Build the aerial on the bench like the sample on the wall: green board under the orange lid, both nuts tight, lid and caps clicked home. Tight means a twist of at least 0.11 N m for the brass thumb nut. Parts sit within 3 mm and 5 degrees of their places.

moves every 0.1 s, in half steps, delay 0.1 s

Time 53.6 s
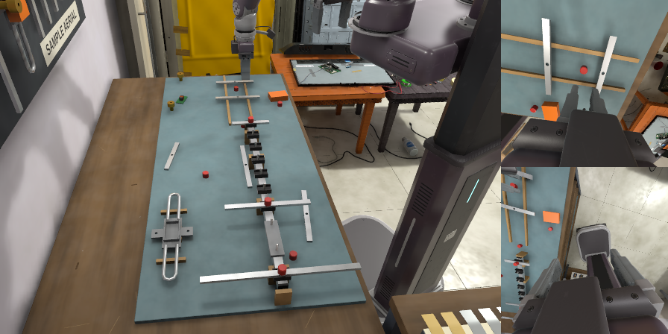C538 R564601548501600500585499553094e603487537 L500649571501600499491501600025e527539533

L500514530
L500506509
hold
hold
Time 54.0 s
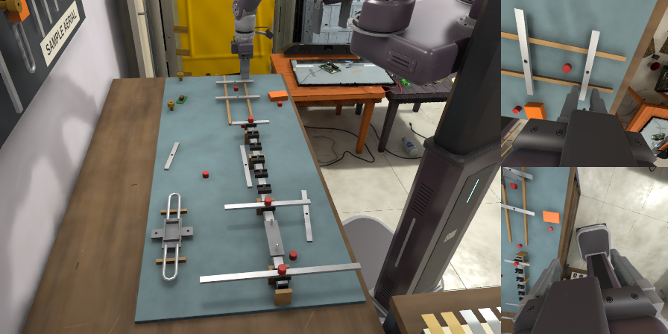C538 R564601548501600500585499553094e603487537 L500651577501600499490501600025e529547535

hold
hold
L504498498
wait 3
L504508498
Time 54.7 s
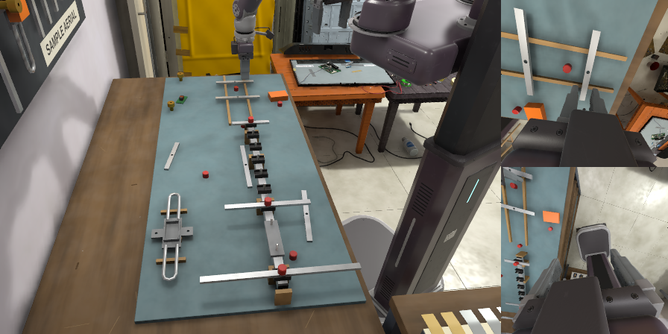C538 R564601548501600500585499553094e603487537 L500652576500600500490500600025e529547535

L504518498
L504520498
L502516499
L502512499
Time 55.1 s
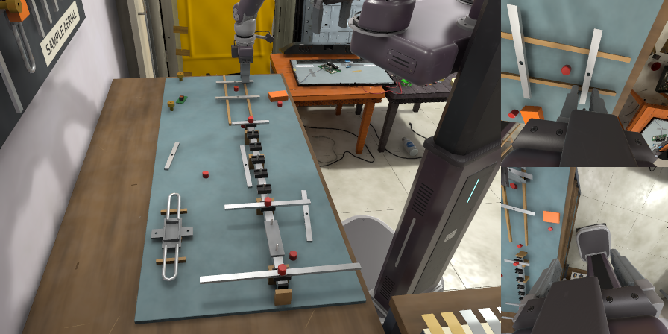C538 R564601548501600500585499553094e603487537 L500655576501600500490500600025e529550535

L502508499
hold
L502500499500500500475
hold
